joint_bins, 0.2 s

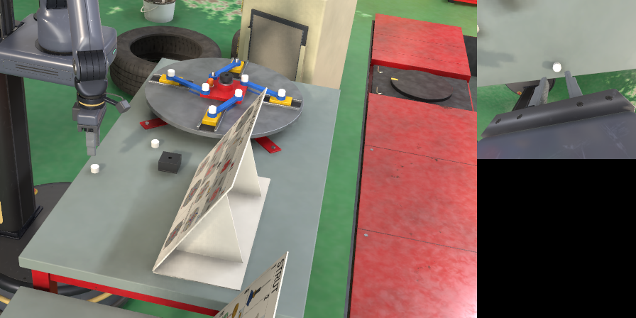R joints 57 49 100 0 31 -67, 282 -338 75, 0 0 -100, 17 -99 0, 35. Torso joints 585. Base. Camera 840 -1650 1011, -12 82 -56, 97 21 9

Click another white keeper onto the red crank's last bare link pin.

128 139 126 128 120 128 81 128 128 128 128
